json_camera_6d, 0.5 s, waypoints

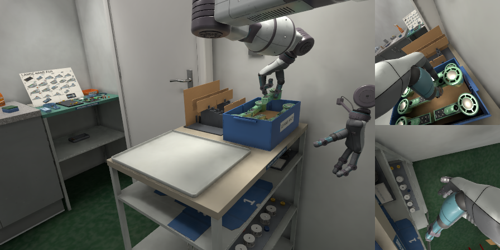R 533 124 901, -77 63 10, 64 75 17, 119, tips 21 -14 152, 30 130 154, 6 130 155. L 381 -141 1091, 12 93 36, 80 12 -59, 10, tips 21 -36 153, 23 -78 155, 9 -55 79. Base. Camera 1237, -7 -94 -33
{"right": {"position": [0.533, 0.124, 0.901], "rotation": [-0.029, -0.198, 0.980, 0.636, 0.752, 0.171], "gripper": 0.119, "thumb": [0.021, -0.014, 0.152], "index": [0.030, 0.130, 0.154], "middle": [0.006, 0.130, 0.155]}, "left": {"position": [0.381, -0.141, 1.091], "rotation": [0.589, -0.354, 0.727, 0.800, 0.124, -0.588], "gripper": 0.010, "thumb": [0.021, -0.036, 0.153], "index": [0.023, -0.078, 0.155], "middle": [0.009, -0.055, 0.079]}, "base": [0.000, 0.000, 0.000]}

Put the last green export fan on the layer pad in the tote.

{"right": {"position": [0.533, 0.123, 0.901], "rotation": [-0.028, -0.198, 0.980, 0.636, 0.752, 0.171], "gripper": 0.119, "thumb": [0.021, -0.014, 0.152], "index": [0.030, 0.130, 0.154], "middle": [0.006, 0.130, 0.155]}, "left": {"position": [0.385, -0.106, 1.104], "rotation": [0.581, -0.366, 0.727, 0.804, 0.117, -0.583], "gripper": 0.000, "thumb": [0.023, -0.053, 0.148], "index": [0.026, -0.061, 0.150], "middle": [0.009, -0.055, 0.079]}, "base": [0.000, 0.000, 0.000]}
